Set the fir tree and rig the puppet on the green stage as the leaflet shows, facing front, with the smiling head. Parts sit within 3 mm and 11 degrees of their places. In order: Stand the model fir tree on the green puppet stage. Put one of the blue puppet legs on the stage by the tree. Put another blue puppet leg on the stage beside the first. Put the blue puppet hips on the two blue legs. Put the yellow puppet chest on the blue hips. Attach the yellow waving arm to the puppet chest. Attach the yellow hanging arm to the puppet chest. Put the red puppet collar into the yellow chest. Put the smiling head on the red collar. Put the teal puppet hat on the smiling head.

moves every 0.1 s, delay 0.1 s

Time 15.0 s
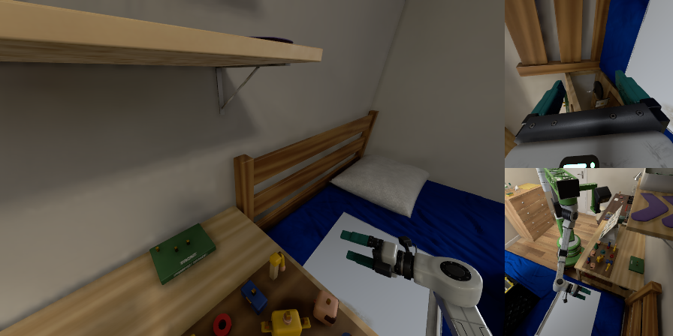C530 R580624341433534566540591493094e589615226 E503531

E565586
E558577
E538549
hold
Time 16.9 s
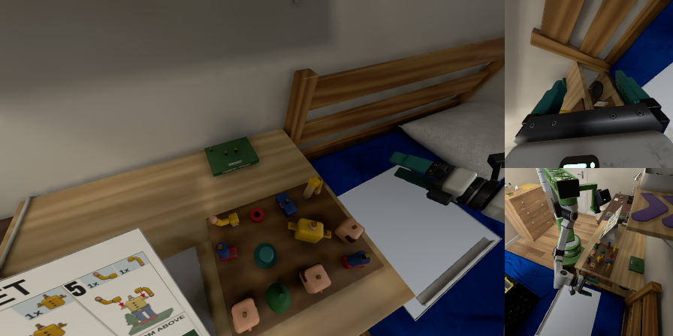C553 R598590322451536579567573509094e595599205 E520553

R434453487515477474500e529471499
R427463477514475475500e529469498
R423474466512473476500e528467497
R423487456510471477500e527465497
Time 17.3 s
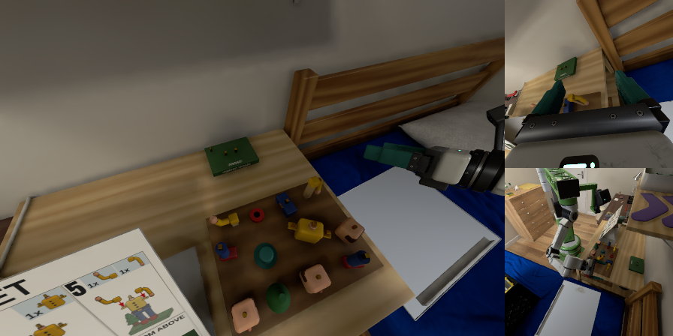C553 R567569315440542568580534550094e607587205 E520553

R427498446509470479500e525464495
R433507438507471482500e522464494
R442512432504472484500e520464493
R451515430502473487500e516467494
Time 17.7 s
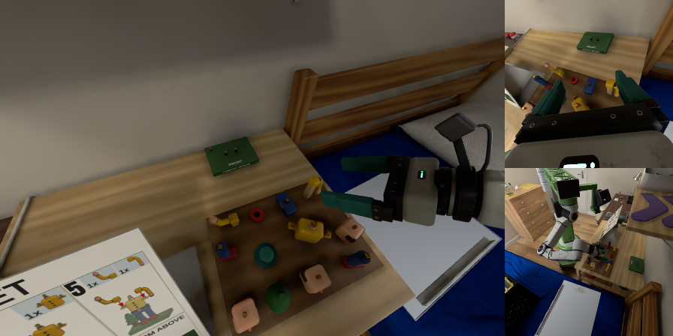C553 R537569292431555546558505581094e618572203 E520553

R462516431500475489500e515469493
R471515435499478492500e512471493
R478512441498482494500e509475494
R484509450497485496500e507480496
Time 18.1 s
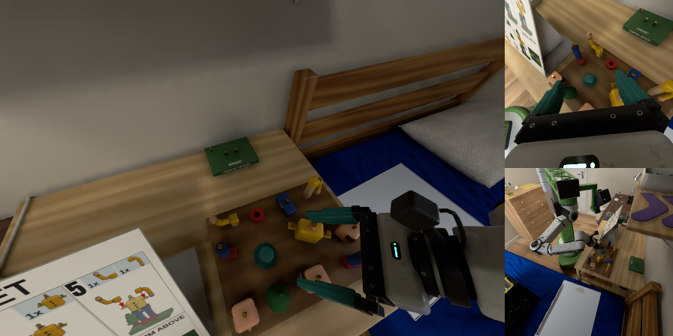C553 R522576264428566522528498596094e624559200 E520553

R489506462498489497500e505485497
R494504475498493498500e503491498
R497501487e501495499
R499500496499498500500
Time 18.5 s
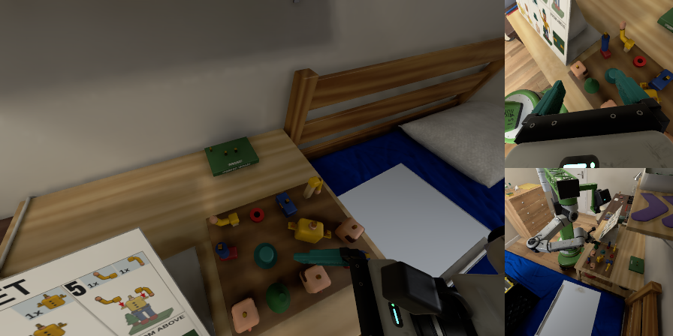C553 R517578250429569511514500599094e627552198 E520553

hold
R500500501500500500500
hold
R500501500500500500478
R502507500
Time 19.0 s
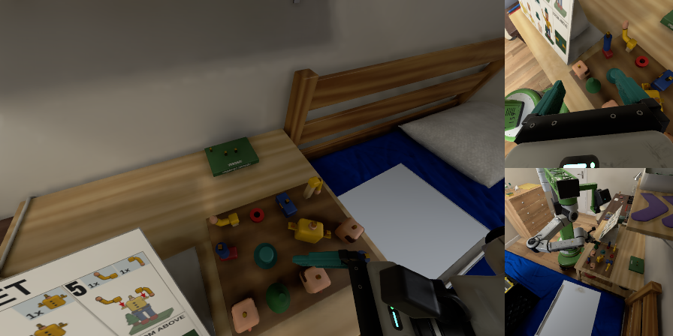C553 R517578249429569510514500599094e627552198 E520553

R504515501500501500476
R500524501
R493531502
R488535502
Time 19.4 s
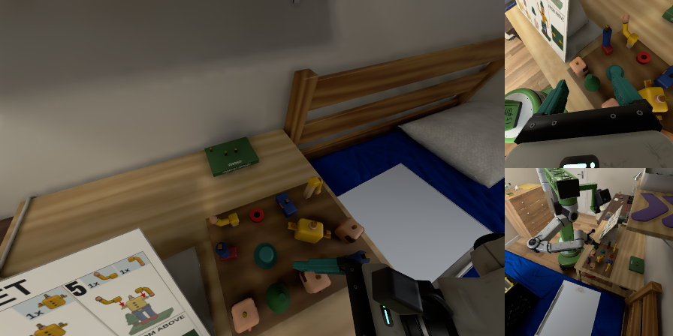C553 R518584250429569510514500599076e626556195 E520553

R487535502
R489530501
R491524501
R494518501
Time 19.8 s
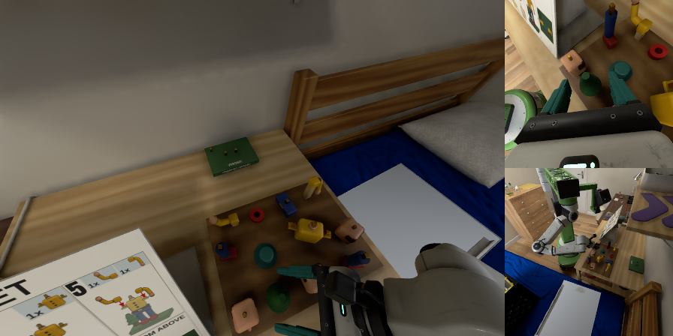C553 R513599251428569510514500599070e622565197 E520553

R495513501
R497507500
hold
hold
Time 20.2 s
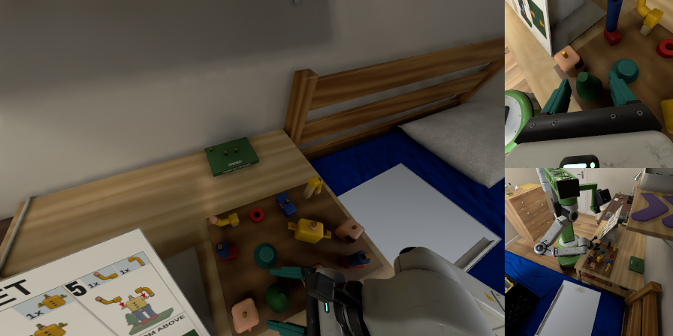C553 R511605251429569510514500599070e621568198 E520553

R500499500500500500466
hold
hold
hold
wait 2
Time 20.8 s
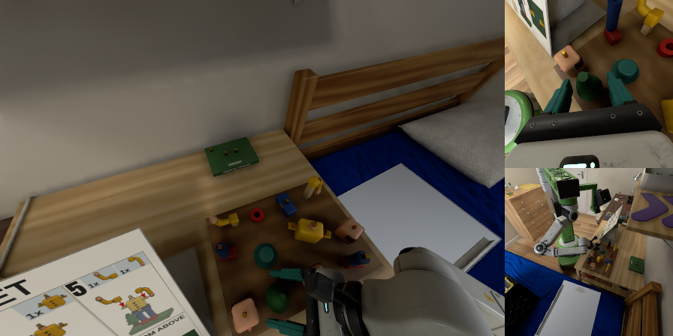C553 R511605251429569510514500599060e621568198 E520553

hold
hold
hold
hold
R500490501
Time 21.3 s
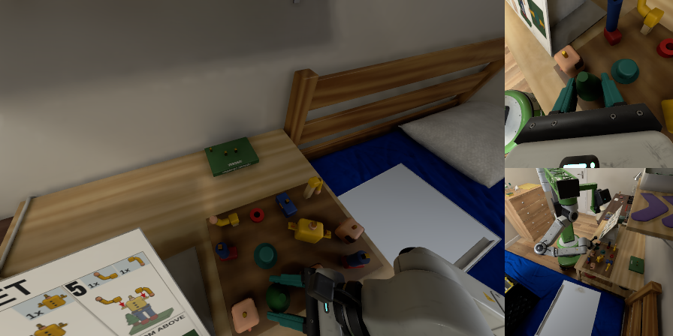C553 R511605251429569510514500599046e621568198 E520553

R498480504500501500500
R492475516500503499500
R485476530500506499500
R480479541500509499500
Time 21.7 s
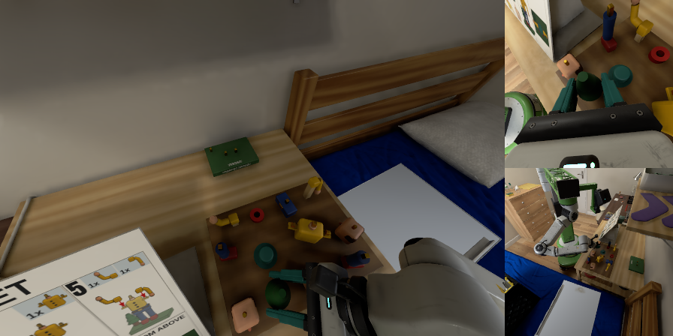C553 R509598254429570512516500599046e621565204 E520553

R478482545500511499500
R477484548500512499500
R477486548500512499500
R476488549501514499500e474496547
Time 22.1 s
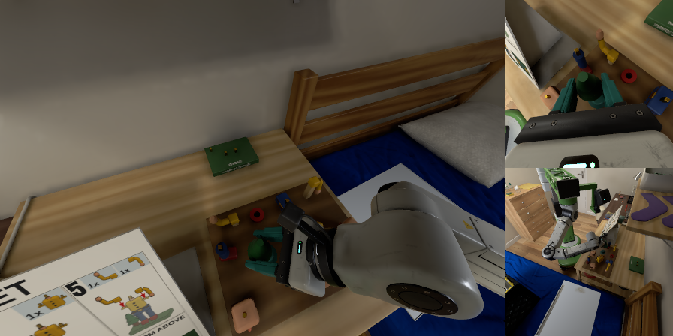C553 R501590272433571521530500595046e615561228 E520553

R476492550501515500500e470496544
R476496550500517500500e469497541
R476498550500518500500
R476500550501518500500
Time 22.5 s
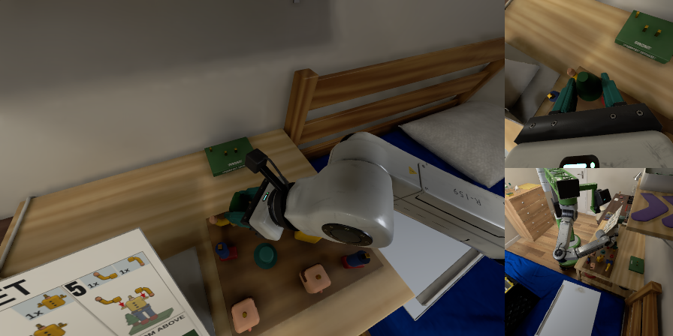C553 R491587293439572534549501587046e603559247 E520553

R476501550501518500500
R477502550501518500500
R477502550501518499500
R479503551501517500500
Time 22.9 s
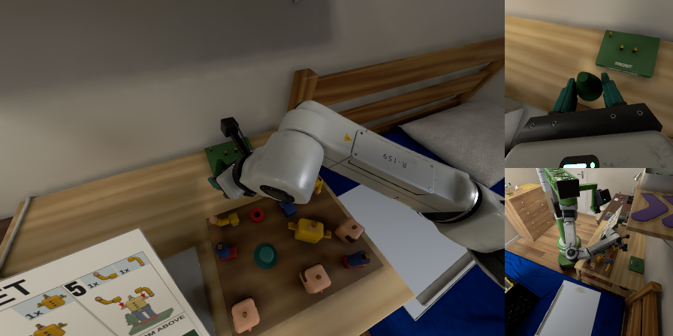C553 R480587314450572548569500572046e588558261 E520553

R480505551501516500500
R482507551502515501500
R482508551502515501500
R483509549502514500500
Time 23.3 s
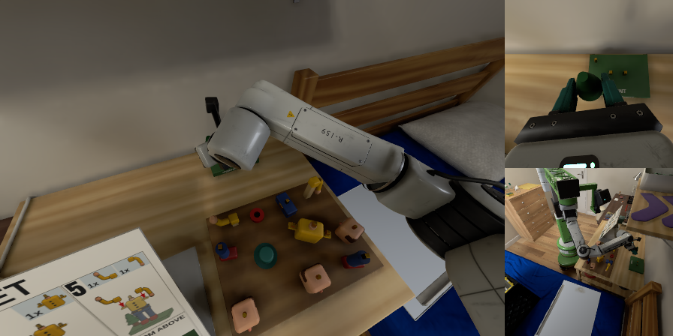C553 R471589335462571559584500554046e571557271 E520553

R485510544502512500500
R491512530502508500500
R497515516502504500500
R500511506
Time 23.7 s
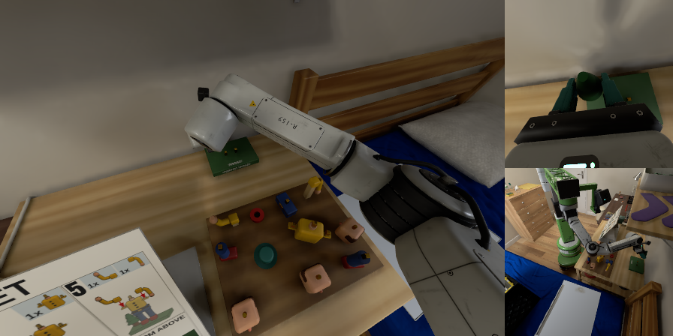C553 R465593352472570566592500540046e556556276 E520553

hold
hold
hold
hold
R500501500500501500500
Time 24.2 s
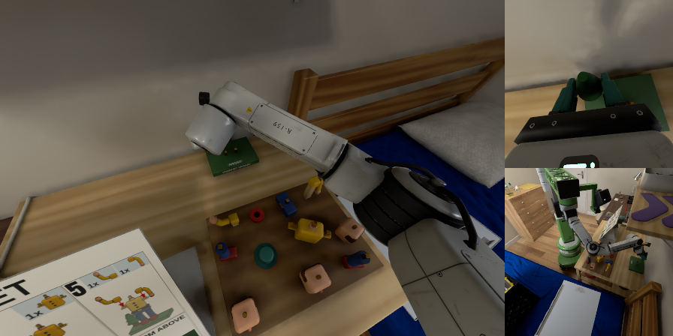C553 R465596354472569567592500539046e555558276 E520553

R500503499
R499505499
R500505500
R500505500
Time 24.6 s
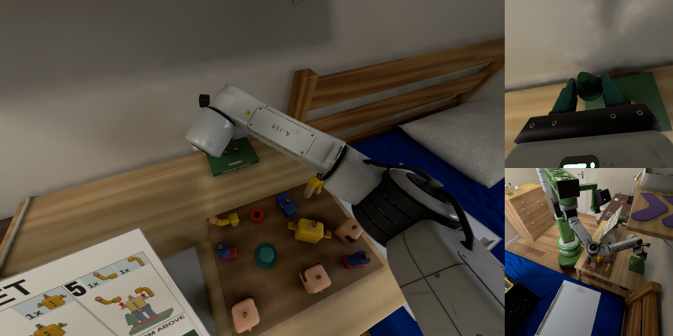C553 R465597354473569567593500538046e555558276 E520553

R500504500
R500505500
R500505499
R500505499
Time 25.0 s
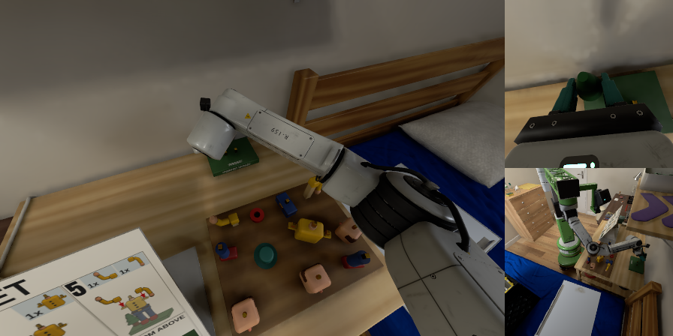C553 R465600354473569567593500538046e554560276 E520553

R500504500
R500503500
hold
R500501499
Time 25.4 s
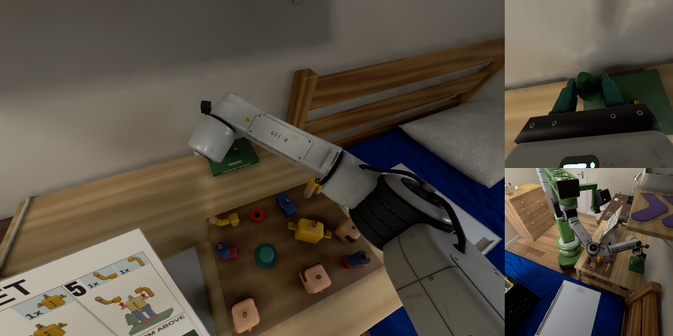C553 R465601354473569567593500538046e554561275 E520553

hold
hold
R500501500499500499519
hold
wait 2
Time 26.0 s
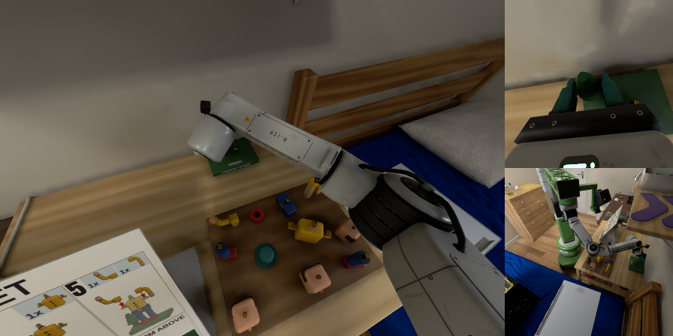C553 R465601354473570567593499538046e554560276 E520553

hold
hold
hold
hold
R502489496
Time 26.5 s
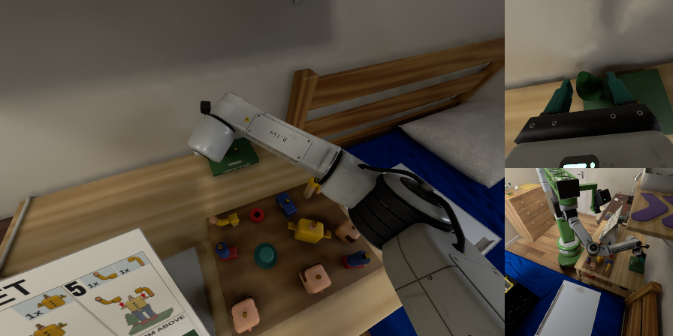C553 R465601354473570567593499538065e554560275 E520553

R503478492
R505469489
R505466487
R505466483501498501500
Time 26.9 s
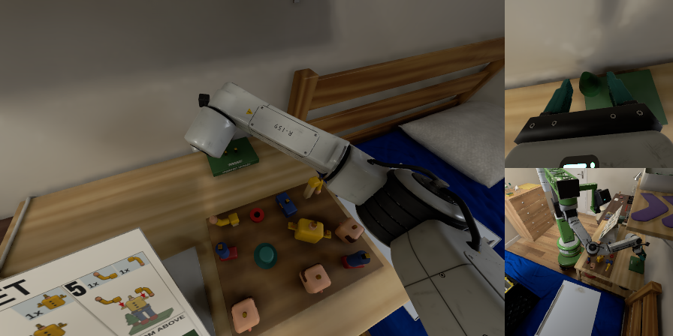C553 R466594351473570567593499538065e557557276 E520553

R504469477502495501500
R503481469504490502500
R500493462506486503500
R500500458507483504500
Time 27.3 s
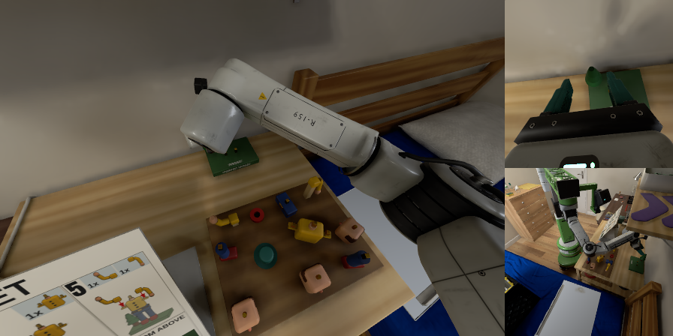C553 R468582343469568567591499542065e565554275 E520553

R499501457507482505497e533513481
R500500457506482505500e532511480
R501499457504482504500
R503496458503482504493
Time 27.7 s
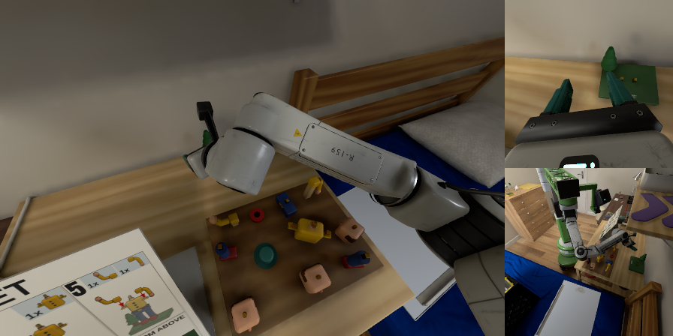C553 R467582323447557562576499565064e578560267 E520553

R505495459502481503488
R507493460501481502500
R510493460500481501496
R514495458499481499500
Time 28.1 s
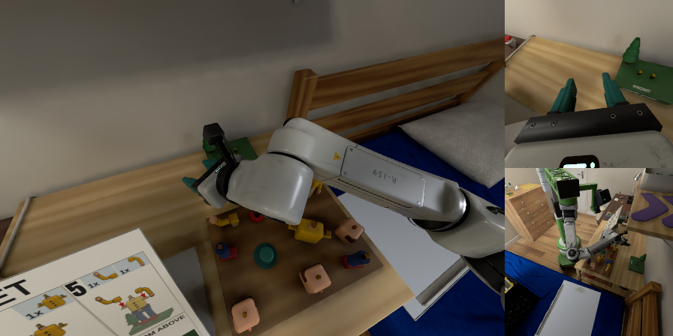C553 R469580306430553548556499583050e590560259 E520553

R519499457498481496500
R524502455497482493500
R528506455496483491500
R529508456496484490500
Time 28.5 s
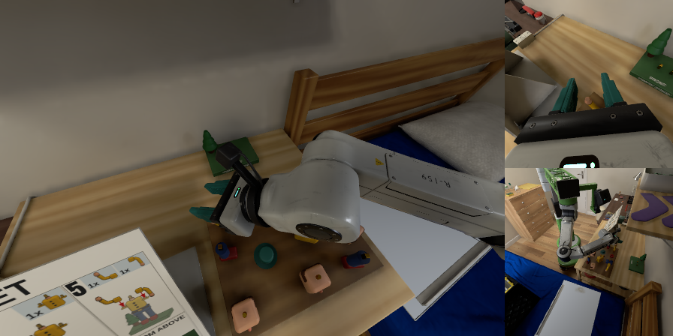C553 R477579288423558527533499594045e602551252 E520553

R527508460497486491500
R519510471498490493500
R510512483499494495500
R503509493
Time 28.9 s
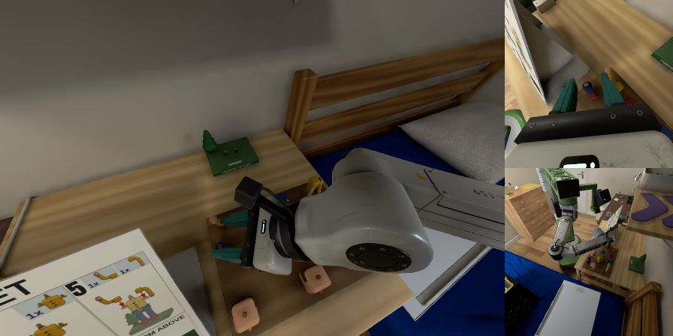C553 R487582271427567511514500599045e610546244 E520553

R501503498500499499500
hold
hold
hold
R497509501500499500500
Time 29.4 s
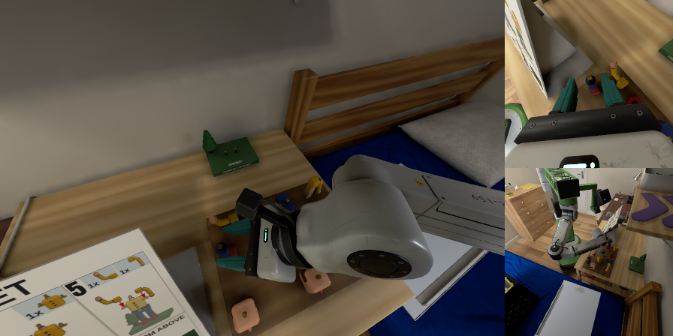C553 R488584270428569509512500599045e610547244 E520553

R493519502
R491526502
R490526501
R492522500
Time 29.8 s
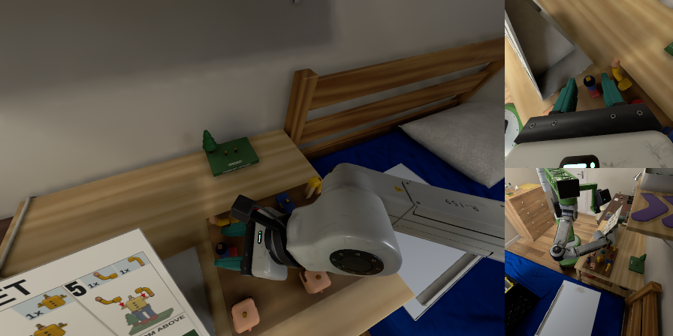C553 R486591270428569508511500599045e608551245 E520553

R494515500
R497508500500500499500
hold
hold
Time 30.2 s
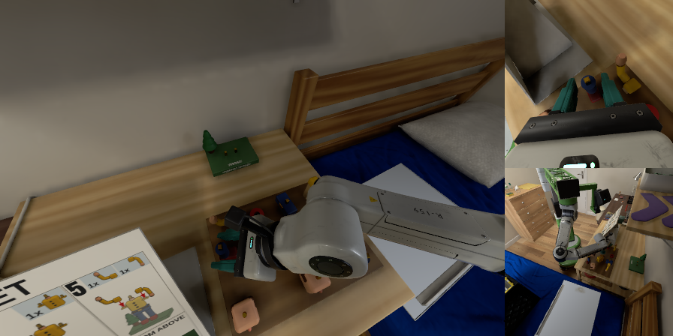C553 R483598270428569508511500599045e606555246 E520553

R500499500500500500467
hold
hold
hold
hold
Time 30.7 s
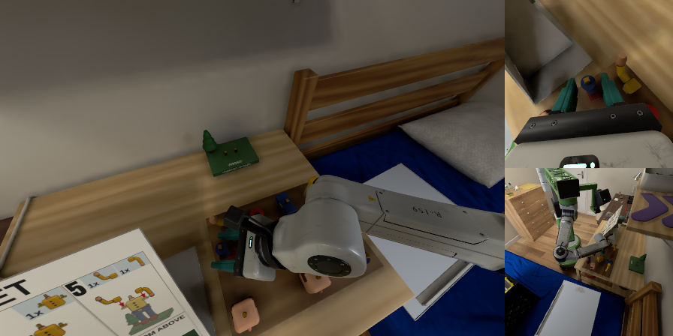C553 R483598270429570508511500599042e606555247 E520553

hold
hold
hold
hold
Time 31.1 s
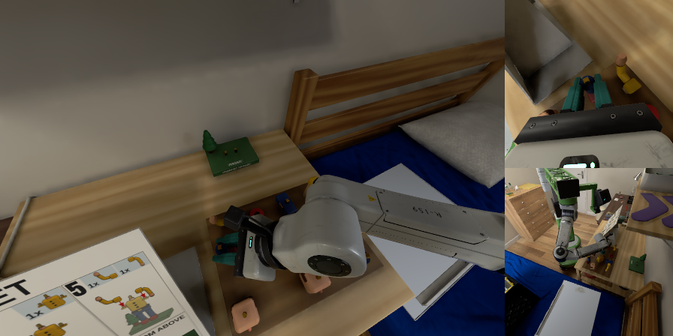C553 R483598270429570508511500599023e606555247 E520553

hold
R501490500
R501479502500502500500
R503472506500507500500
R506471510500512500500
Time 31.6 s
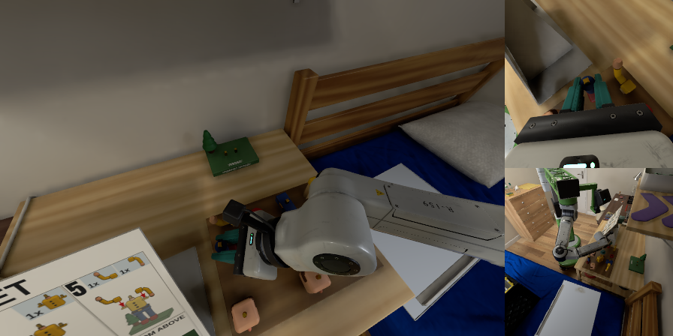C553 R484593271429570509513500599024e606552247 E520553

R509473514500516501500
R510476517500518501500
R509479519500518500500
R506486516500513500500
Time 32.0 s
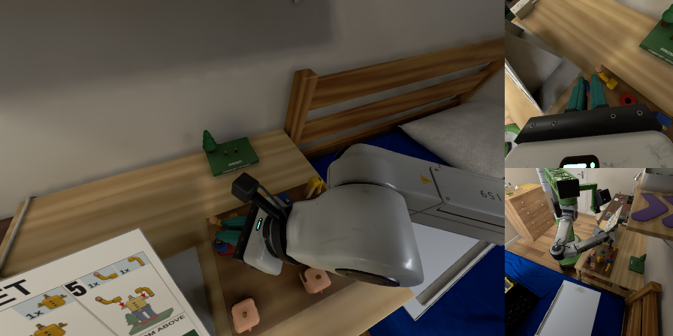C553 R488582277433569525536500593012e608545247 E520553

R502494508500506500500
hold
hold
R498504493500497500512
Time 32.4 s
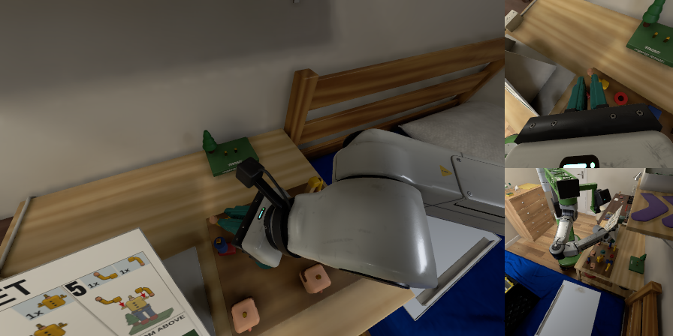C553 R489579280435569531544500590012e608543248 E520553

R497508485500494499532
R498508481500492499500
R500505481500490500500
R499505486500491501500
